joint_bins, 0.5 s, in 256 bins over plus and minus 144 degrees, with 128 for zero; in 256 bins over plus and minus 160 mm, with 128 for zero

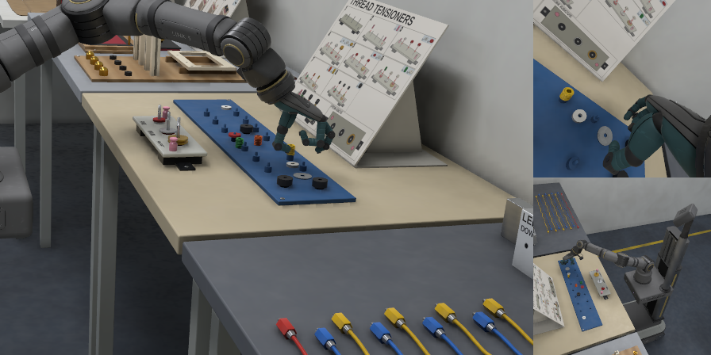R joints 164 -59 104 76 87 59 -52, 606 -214 48, 3 0 -100, 98 -21 3, 26, tips 13 13 91, 13 66 92, 6 37 62. Torso joints 439. Base. Camera 35 -1536 470, 34 89 -31, 94 -33 8

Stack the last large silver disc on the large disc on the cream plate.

128 126 130 129 130 125 126 83 128 128 128 128 128 128 128 128 128 128 128 128 128
